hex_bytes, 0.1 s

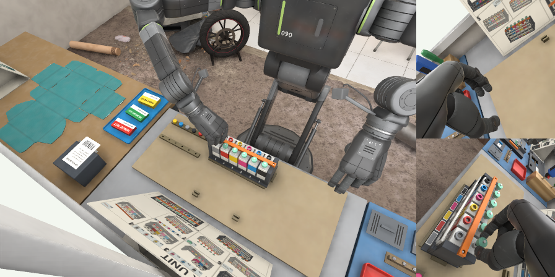R -23 638 426, 0 100 0, 85 0 -53, 5, tips 15 32 124, 16 59 126, 6 45 64, -10 42 58, -22 42 52. L 282 568 255, 0 100 0, 54 0 84, 40, tips 15 -19 124, 24 -74 125, 6 -74 125, -10 -41 66, -22 -39 59. Base. Camera 772, -7 83 56, 100 8 0

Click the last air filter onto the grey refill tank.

8037F8826800800800FFF800800800800800800800800800800800800800800800800800800800800800953800800800800800800800800800800800800800800800800800800
